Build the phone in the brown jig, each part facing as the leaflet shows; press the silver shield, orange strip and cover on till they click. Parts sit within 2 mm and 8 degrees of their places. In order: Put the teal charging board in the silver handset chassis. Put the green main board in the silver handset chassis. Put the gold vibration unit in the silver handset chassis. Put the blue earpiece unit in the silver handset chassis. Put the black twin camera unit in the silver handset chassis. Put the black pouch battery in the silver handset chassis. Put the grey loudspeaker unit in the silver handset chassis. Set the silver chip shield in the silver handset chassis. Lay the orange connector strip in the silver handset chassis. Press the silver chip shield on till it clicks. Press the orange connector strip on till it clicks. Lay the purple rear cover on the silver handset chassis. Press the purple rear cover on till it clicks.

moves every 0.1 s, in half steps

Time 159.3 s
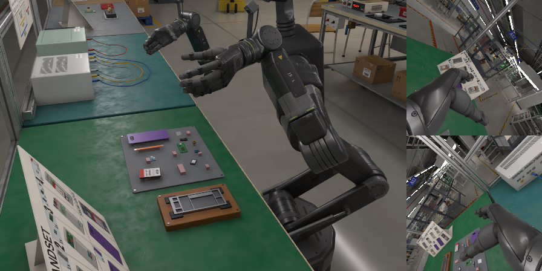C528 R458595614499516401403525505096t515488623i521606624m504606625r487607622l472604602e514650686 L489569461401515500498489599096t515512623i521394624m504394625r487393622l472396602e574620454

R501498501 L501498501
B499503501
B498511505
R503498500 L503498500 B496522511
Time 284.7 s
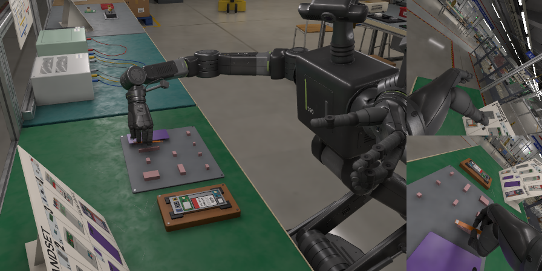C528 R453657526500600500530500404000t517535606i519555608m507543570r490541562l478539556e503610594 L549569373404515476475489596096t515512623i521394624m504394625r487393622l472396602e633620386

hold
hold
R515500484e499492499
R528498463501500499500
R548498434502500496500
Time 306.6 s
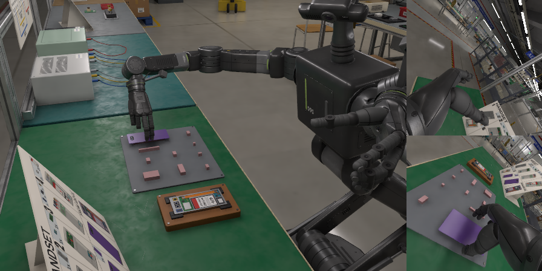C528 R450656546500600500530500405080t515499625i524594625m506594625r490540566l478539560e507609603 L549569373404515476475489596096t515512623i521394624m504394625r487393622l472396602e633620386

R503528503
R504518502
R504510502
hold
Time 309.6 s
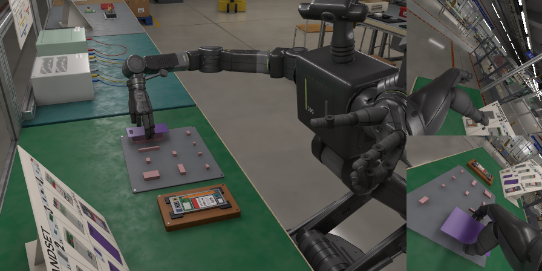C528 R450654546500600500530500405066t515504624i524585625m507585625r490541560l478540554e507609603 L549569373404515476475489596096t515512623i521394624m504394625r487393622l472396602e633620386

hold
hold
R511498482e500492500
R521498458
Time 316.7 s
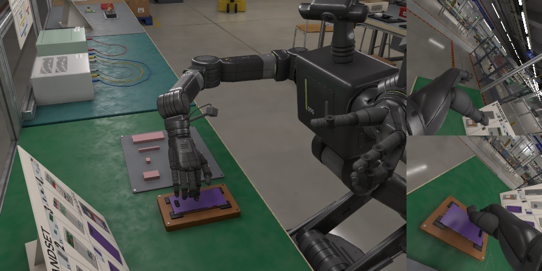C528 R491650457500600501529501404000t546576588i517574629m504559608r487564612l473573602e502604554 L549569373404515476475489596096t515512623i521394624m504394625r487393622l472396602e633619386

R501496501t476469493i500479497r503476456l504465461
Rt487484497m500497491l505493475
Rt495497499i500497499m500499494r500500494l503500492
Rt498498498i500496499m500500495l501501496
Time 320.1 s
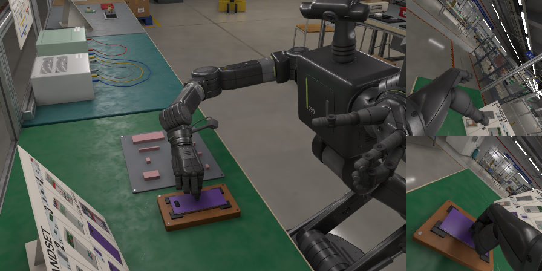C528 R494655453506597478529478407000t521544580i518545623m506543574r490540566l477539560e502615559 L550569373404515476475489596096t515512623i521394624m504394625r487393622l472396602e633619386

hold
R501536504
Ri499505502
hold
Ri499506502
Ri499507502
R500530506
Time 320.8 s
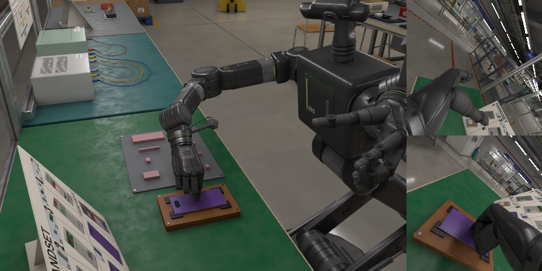C528 R494655453506597478529478407000t521544580i518545623m506543574r490540566l477539560e502616559 L550569373404515476475489596096t515512623i521394624m504394625r487393622l472396602e633620386

R500520506
R500508506i499507502
R500496506
R500484508
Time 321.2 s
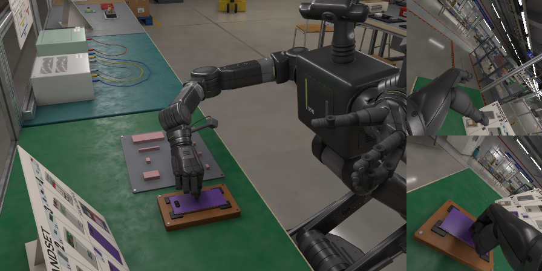C528 R494655453506598480530479407000t521544580i517547624m506543574r490540566l477539560e502615559 L549569373404515476475489596096t515512623i521394624m504394625r487393622l472396602e633619386

R499468514497500500500i499507502
R500462527490504498500i499503501
R498468545479510495500i499500500
R495480559471514492500i500498499e502528596
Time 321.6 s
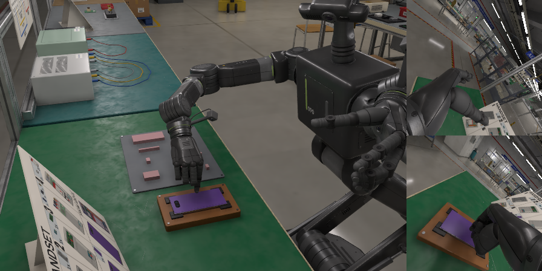C528 R494650457507596474527474407000t521544580i517550625m506543574r490540566l477539560e501615566 L549569373404515476475489596096t515512623i521394624m504394625r487393622l472396602e633619386

R493486566466516490500
R496488566465516492500
R498490565466516493500i500499500
R498490565465516494500i500498500
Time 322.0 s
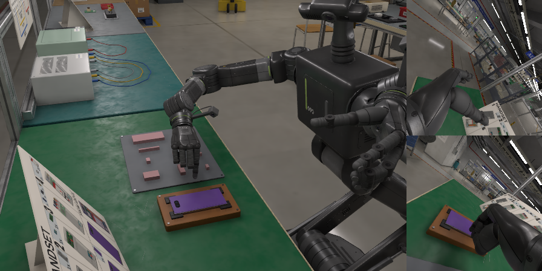C528 R493647469507588453515453413000t521544580i517548624m506543574r490540566l477539560e504623586 L549569373404515476475489596096t515512623i521394624m504394625r487393622l472396602e633619386

R496490566465516494500i500499500
R496492566466516496500i500501500
R498492565466516496500
R499492558468514497500e552554561
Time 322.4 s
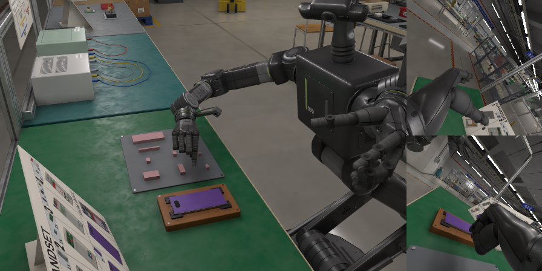C528 R492645480504575434505434425000t521544580i518546624m506543574r490540566l477539560e512633602 L549569373404515476475489596096t515512623i521394624m504394625r487393622l472396602e633619386

R498494548473512498500
R499496534482508501500i500502501
R499498523489504500500
R500498511494502500500
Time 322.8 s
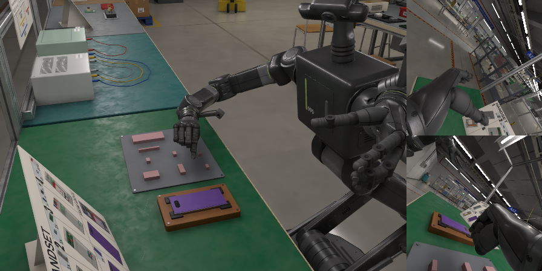C528 R491644487499565424500424435000t521544580i518547624m506543574r490540566l477539560e520641609 L549569373404515476475489596096t515512623i521394624m504394625r487393622l472396602e633620386

R500498506
hold
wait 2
Rt500500502i499503501m500500501
Rt499498518i498517504m500501512r500499505l501499501
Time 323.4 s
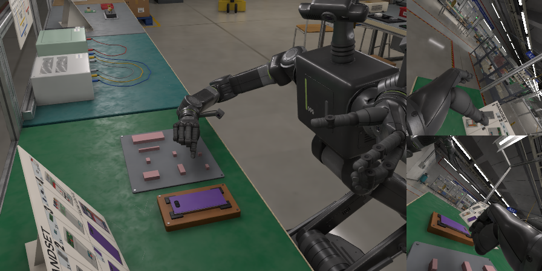C528 R491644487499565424500424435000t521544581i517548625m506543575r490540566l477539560e520641609 L549569373404515476475489596096t515512623i521394624m504394625r487393622l472396602e633619386

Rt497481538i500538504m499512532r499501524l501497514
Rt495458539i502547499m498542545r498527550l499510538
Rt496449522i504533497m499554536r498555548l495543545
Ri504522495m500543515r499562525l494565525
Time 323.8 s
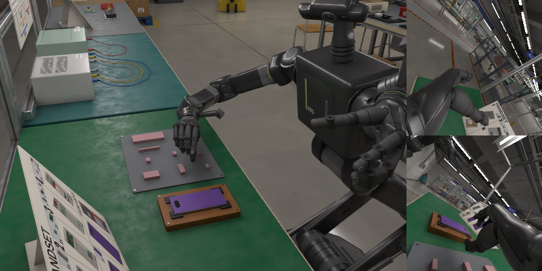C528 R491644487499565424500424435066t516506625i518593628m504581623r488566618l476551601e520641609 L549569373404515476475489596096t515512623i521394624m504394625r487393622l472396602e633619386

Rm500525502r500534505l497548504
Rt500494498r500515498l499523494
Rr500507499l500508496
Rm500502500l499505497
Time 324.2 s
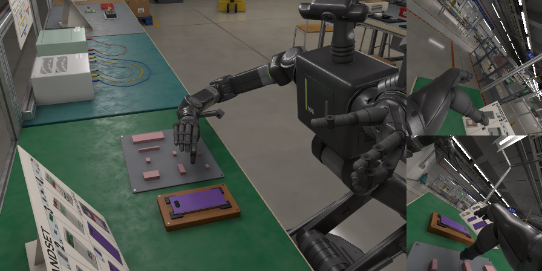C528 R491644487499565424500424435096t515489623i521601626m504605626r488604622l472602604e520641609 L549569373404515476475489596096t515512623i521394624m504394625r487393622l472396602e633620386

Rt500499500
hold
hold
hold
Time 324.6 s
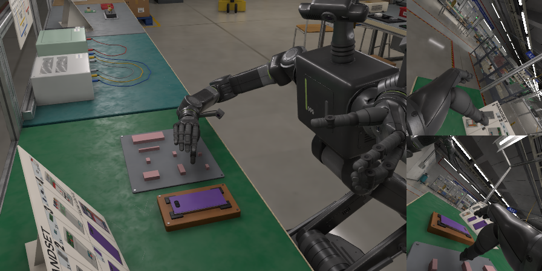C528 R491644487499565424500424435096t515488623i521601626m504606626r488607622l472602604e520641609 L549569373404515476475489596096t515512623i521394624m504394625r487393622l472396602e633620386

hold
hold
hold
hold
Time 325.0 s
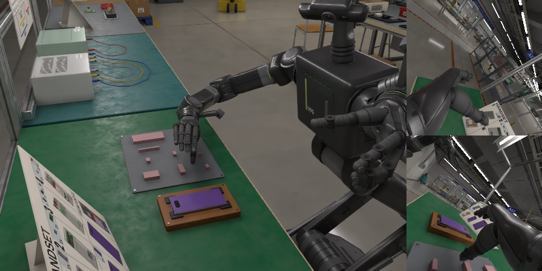C528 R491644487499565424500424435096t515488623i521601626m504606626r488607622l472602604e520641609 L549569373404515476475489596096t515512623i521394624m504394625r487393622l472396602e633620386

hold
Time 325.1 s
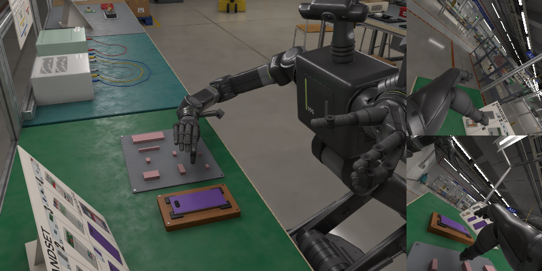C528 R491644487499565424500424435096t515488623i521601626m504606626r488607622l472602604e520641609 L549569373404515476475489596096t515512623i521394624m504394625r487393622l472396602e633620386

hold
hold
hold
hold
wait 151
done
